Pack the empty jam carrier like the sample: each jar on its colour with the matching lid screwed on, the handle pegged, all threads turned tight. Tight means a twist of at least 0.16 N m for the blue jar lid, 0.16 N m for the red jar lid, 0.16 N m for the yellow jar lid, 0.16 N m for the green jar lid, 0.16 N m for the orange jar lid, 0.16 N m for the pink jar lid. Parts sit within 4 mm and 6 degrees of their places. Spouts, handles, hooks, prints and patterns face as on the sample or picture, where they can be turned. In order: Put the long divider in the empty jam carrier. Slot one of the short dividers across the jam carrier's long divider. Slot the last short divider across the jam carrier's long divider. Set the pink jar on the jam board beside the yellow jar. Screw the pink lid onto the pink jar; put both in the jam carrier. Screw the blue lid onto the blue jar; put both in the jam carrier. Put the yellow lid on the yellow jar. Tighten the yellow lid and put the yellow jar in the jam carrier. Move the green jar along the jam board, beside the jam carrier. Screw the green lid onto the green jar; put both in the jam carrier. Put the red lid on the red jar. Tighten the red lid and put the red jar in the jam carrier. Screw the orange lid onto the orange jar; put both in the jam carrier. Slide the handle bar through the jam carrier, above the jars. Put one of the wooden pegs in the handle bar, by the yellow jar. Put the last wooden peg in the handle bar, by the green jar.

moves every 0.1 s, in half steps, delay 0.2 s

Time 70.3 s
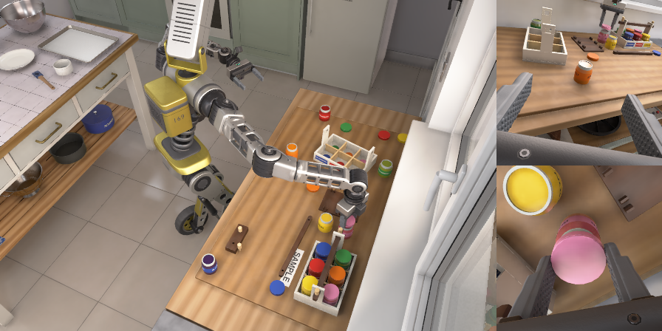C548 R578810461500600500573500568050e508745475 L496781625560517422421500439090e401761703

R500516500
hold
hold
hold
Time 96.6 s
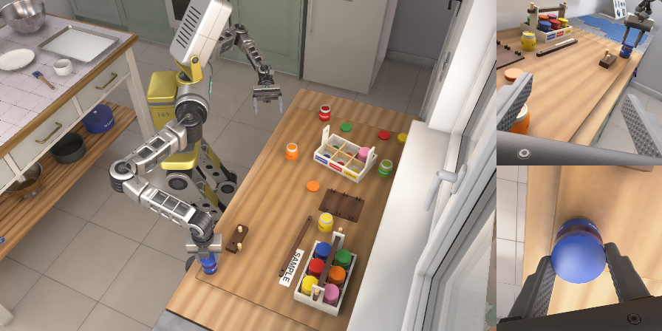C548 R457814427500600500600500491050e396745462 L511781577505517402400500495089e478762695

R498504501500606500500
R499504502500606500500e500502500
R499504502500606500500
R499504502500606500500
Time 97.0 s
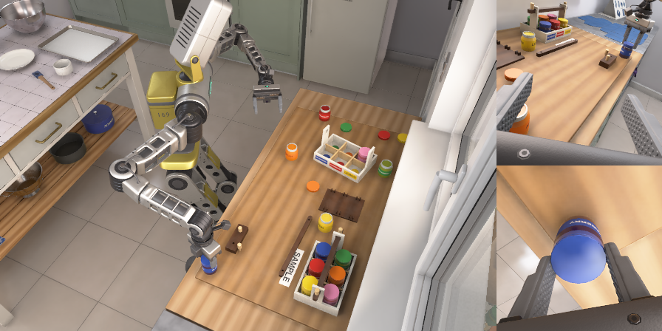C548 R457814427500600500565500424050e396744462 L511781577505517402400500495089e477762696

R501504502500606500500e500500500
R501504502500606500500
R501504502500606500500e500502500
R501504502500606500500
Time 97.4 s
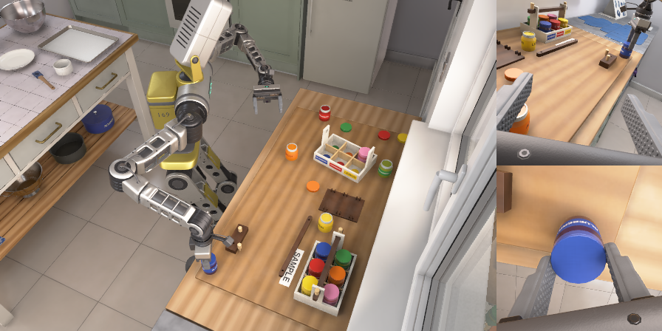C548 R457814427500600500492500400050e396744462 L511781577505517402400500495089e477762696

R502504501500606500500e500498500
R502504501500606500500
R502504501500606500500e498504501
R502504499500606500500
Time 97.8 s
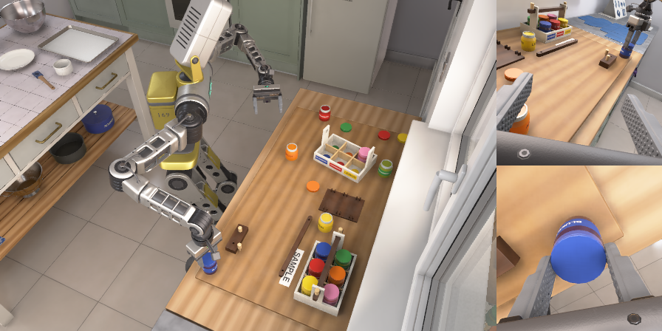C548 R457815428500600500423500436050e396744462 L511781577505517402400500495089e478762696

R502504499500608500500
R502504499500608500500e500498500
R502504499500604500500
R502504499500596500500e500500500
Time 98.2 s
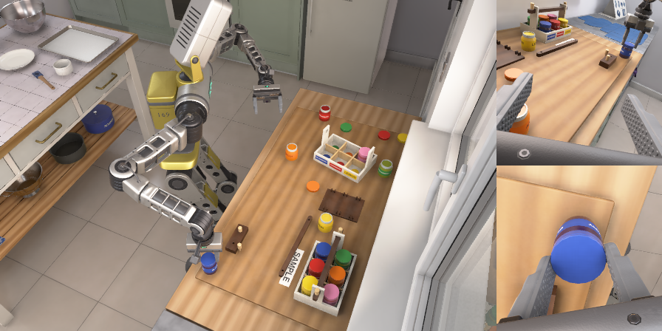C548 R457815428500600500401500510050e396743462 L511781577505517402400500495089e477762696

R501504498500584500500
R501504498500552500500
hold
hold
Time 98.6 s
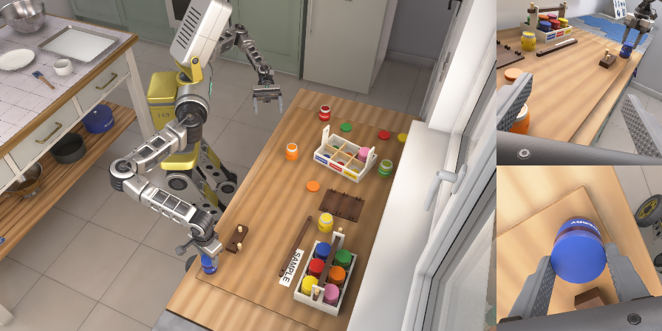C548 R458815428500600500427500568050e396743462 L511781577505517402400500495089e478762696

hold
R500484500500496500500
R503466503500486500500e495498504
R516448520500458500500e495496504
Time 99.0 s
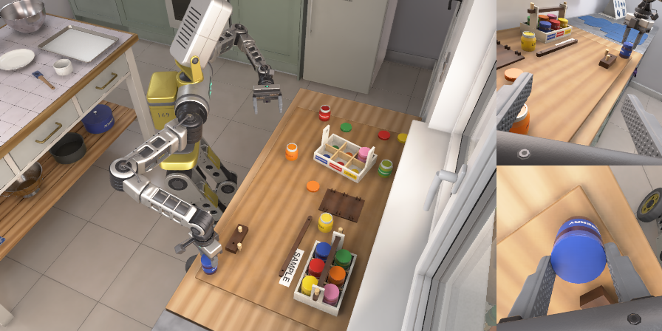C548 R458815428500600500429500571050e397743462 L511781577505517402400500495089e478762696

R530444539500430500500e502492499
R543452554500414500500e510496493
R552466564500408500500e519500486
R557480571500408500500e528502481
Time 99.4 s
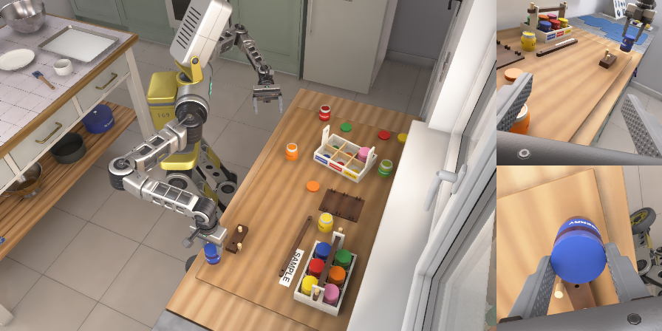C548 R461805432500600500411500546050e396742462 L511781577505517402400500495089e478762696

R557488573500410500500e537506476
R557492573502410499500e540512473
R559496570502408499500e552506472 L501500496
R557500571500408500500e560510472 L505502475
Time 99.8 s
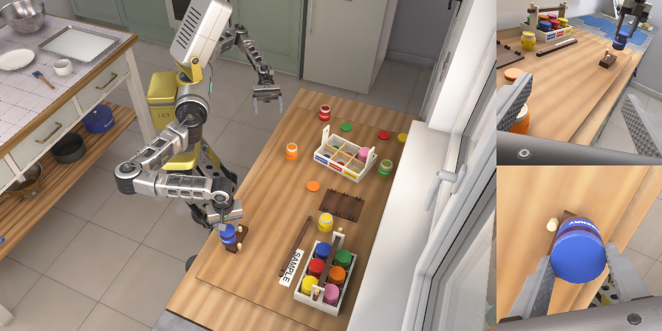C548 R475800449500600500405500470050e402742458 L511781577505517402400500495089e478762696

R557498573500408500500 L511500453
R559498570502410499500 L520504419500502500500
R557500571502410499500 L526512390500504500500
R559500572500408500500 L527518379500508500500
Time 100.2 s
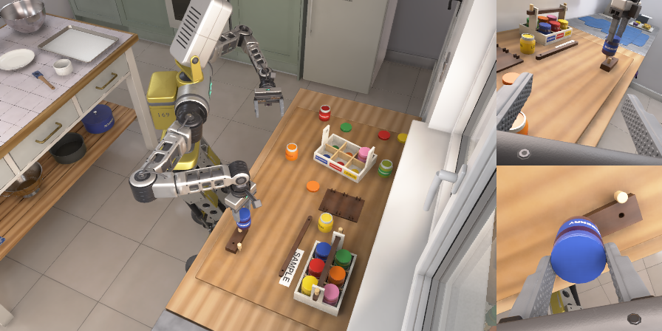C548 R488799465500600500447500415050e415744452 L513781570504517402400500496089e483762692

R559498572499408498500 L523526380500510500500
R557498573502410499500 L519538382500512500500
R557500571502410499500 L516548385500514500500
R557500571502410499500 L510558388500516500500
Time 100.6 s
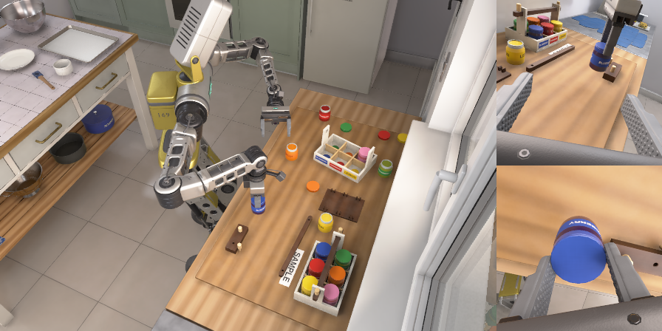C548 R501799481500600500514500401050e434747448 L518786543497517401400500503089e501766670

R556498569500412500500 L503566393500516500500e510554380
R550498562499422498500e585510518 L497564399500510500500e498548388
R540498551501436498500e564506518 L493558408499506498500
R527498534502456499500e544502514 L491544421
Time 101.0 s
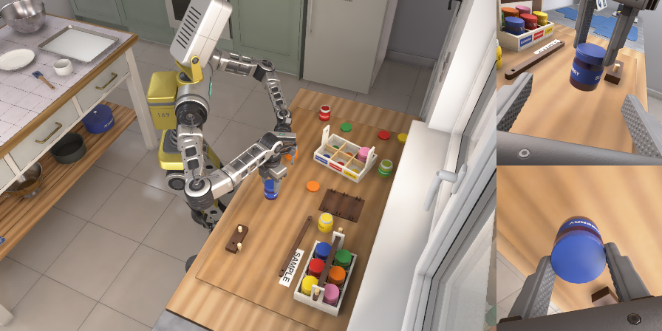C548 R513799496499600500573500432050e456751449 L520799519486517402401500514089e507777644

R516500520500474500500 L492530438
R507498510500488500500 L494516458
R501498504500496500500 L496508474502500499460
L498502488502500499460
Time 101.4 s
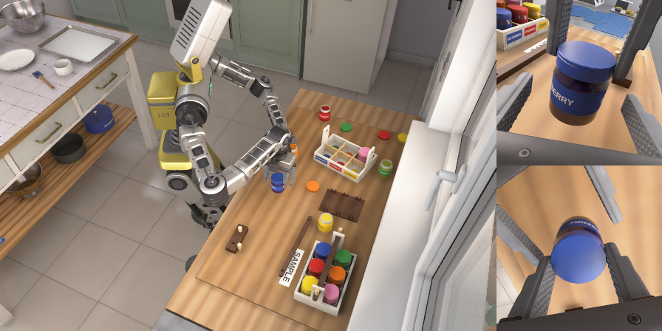C548 R518799503500600500590500456050e467752452 L518807503484516403401500516089e504785625

L499500496500500500460
L500500500500498500460
L498500501500500500490
L498500501500500500490
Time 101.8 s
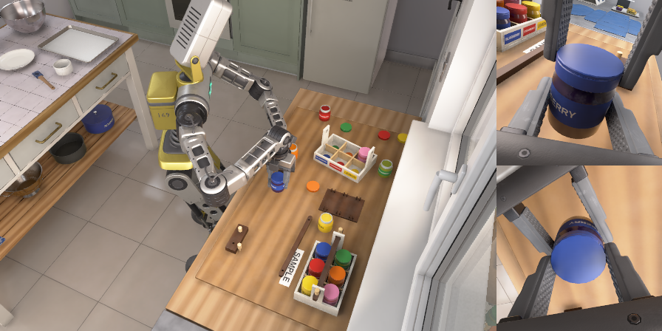C548 R518799503500600500590501457050e468752452 L518808500484517403401501516052e503785621

L498500501500500500490
hold
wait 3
R500500500499532498500
R500500500499566498500
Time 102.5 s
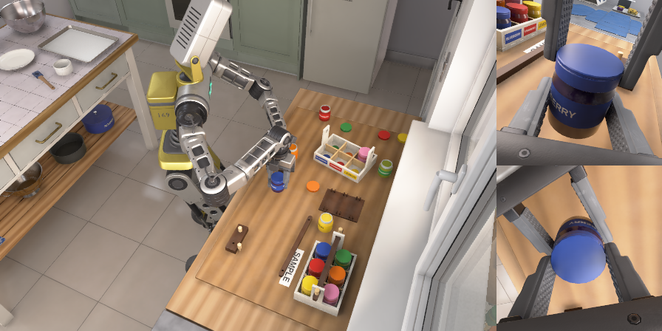C548 R518799503499600500590501457050e468752452 L518808500485517403401500516051e504785621

R500500500500584500500
R500500500500590500500
R501498502499594498500
R501498502499596498500
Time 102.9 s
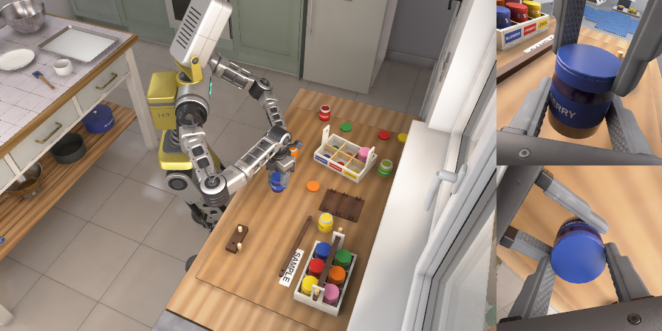C548 R518800503499600501566501425050e467752452 L518808500485517403401501516051e504785621

R502500501500594500500
R502500501500594500500
R502500501500594500500e502496501
R502500501500594500500
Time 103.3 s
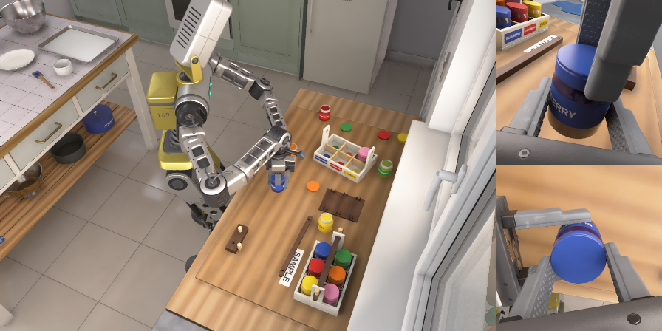C548 R518800504500600501492501400050e467752452 L518808500485518403401500516051e504785621

R502500501500596500500
R504500501500594500500
R504498499500586500500 L498498501498500501500
R504500499499576498500
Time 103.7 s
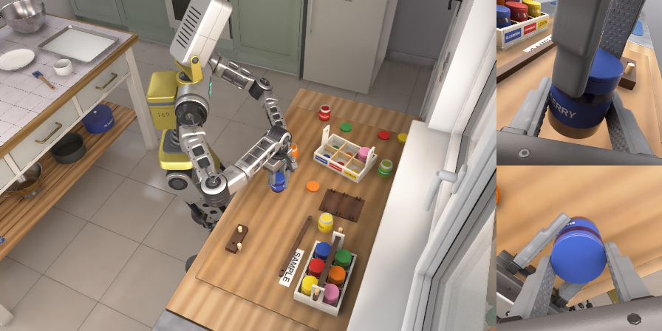C548 R518800504499600501435500424050e468752452 L518808500484518403401500516051e503785621

R502500501499548498500
hold
hold
hold
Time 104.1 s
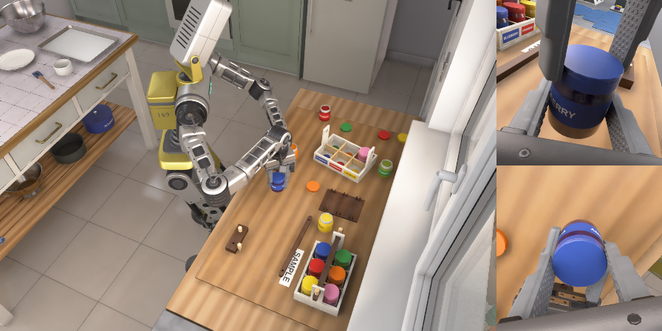C548 R518800504500600500406500466050e468753453 L518808501483517403402500517051e503785621

L501498498500498500539
hold
L501500498
hold
L502498512
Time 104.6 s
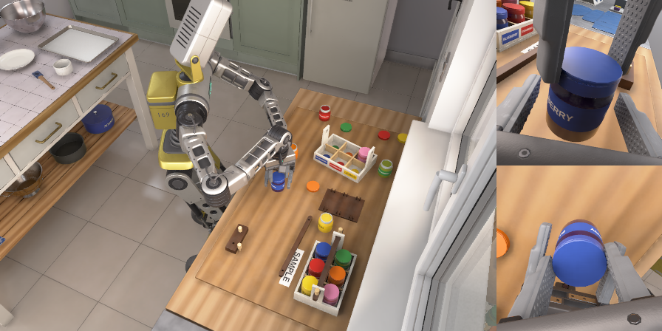C548 R519800504500600500406500467050e468753453 L518808501483517403401500517089e503785621

L506490536
R506496507500492500500 L511474564500498500500
R518490518500478500500e526496511 L512456590
R535484533500458500500e551494524 L509442606500494500500
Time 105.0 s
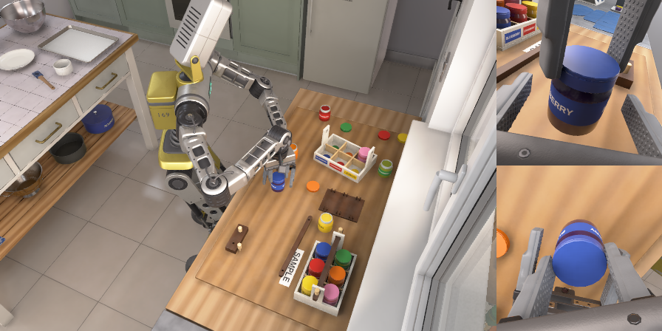C548 R519800504500600501406501467050e468753453 L518807502484517403401500517090e504785625

R553478551500436500500e572494537 L505434607500488500500
R564472562500424500500 L497434607500486500500
R568470565500420500500 L491440611500484500500
R568472565499418498500 L484450615498484501500
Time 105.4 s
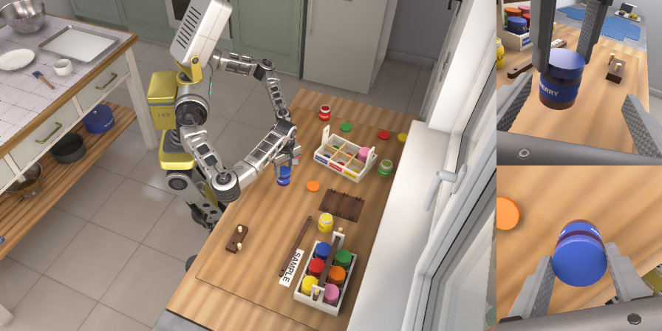C548 R526797511500600501420500440050e478752457 L520795525490517402401500511090e507775648

R567472563499418498500 L479460619498488501500
R567470563499418498500 L478472615500492500500
R568470565502418499500 L476482609500494500500
R567472563500418500500 L477488597500496500500
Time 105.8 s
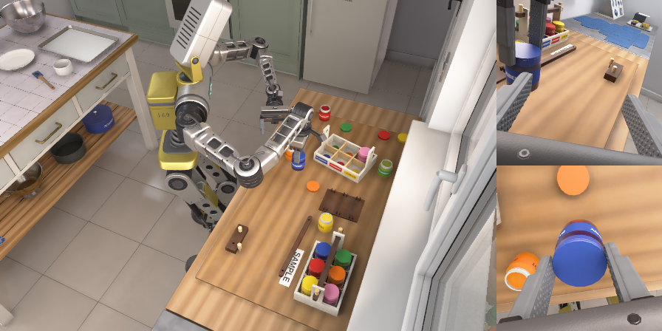C548 R541791525499600500470500405050e495750471 L517784551501517401400500499090e499765674

R569472563499418498500 L482494579e430492560
R569472563501420498500 L487498556
R567472563501420498500 L492502536
R561476557499426498500 L496502520
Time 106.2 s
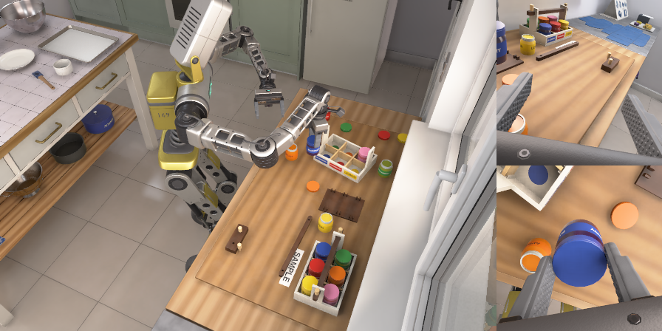C548 R554785538499600500524500403050e508746489 L513781570505517402400500495090e483762692

R552480547499438498500 L498500509
R539484534500454500500
R525488522500470500500
R514494511499484498500
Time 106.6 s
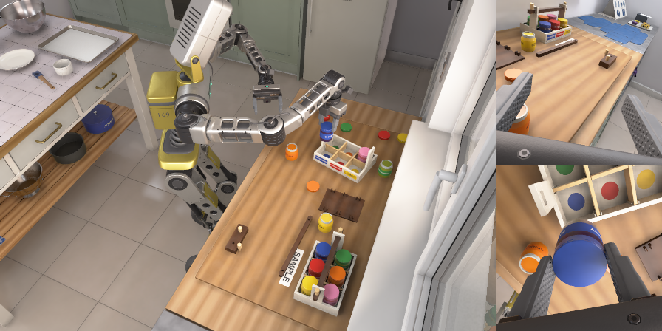C548 R569779552499600500576500435050e514741509 L511781577504517402400500496090e477762696

hold
R502498499
R500498500
hold
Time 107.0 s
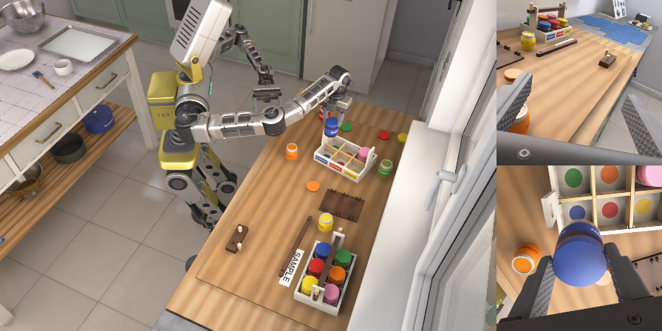C548 R573778555500600499585500447050e514739516 L511781577504517402400500496090e477762696

hold
hold
R498500499
hold
hold
